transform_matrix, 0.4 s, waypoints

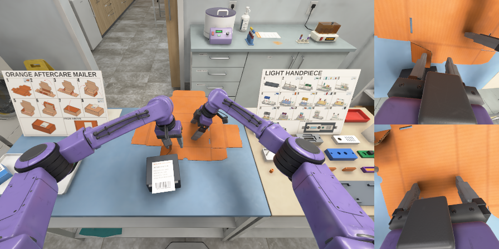R 632 -34 19, 0 43 -90, 100 1 0, 93. L 518 54 56, -1 -16 -99, -5 -99 16, 50. Base. Head 0 49. Camera 125 0 628, 66 0 -75, 0 -100 0
right matrix: -0.007 1.000 -0.002 0.632 0.902 0.007 0.431 -0.034 0.431 0.002 -0.902 0.019; gripper: 0.093
left matrix: 0.999 -0.050 -0.011 0.518 -0.051 -0.985 -0.163 0.054 -0.003 0.163 -0.987 0.056; gripper: 0.050
base: 0.000 0.000 0.000
head: 0.001 0.849

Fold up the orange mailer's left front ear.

right matrix: -0.009 1.000 -0.003 0.631 0.905 0.009 0.425 -0.033 0.425 0.001 -0.905 0.004; gripper: 0.094
left matrix: 0.999 -0.048 -0.005 0.520 -0.048 -0.982 -0.183 0.054 0.004 0.183 -0.983 0.022; gripper: 0.030
base: 0.000 0.000 0.001
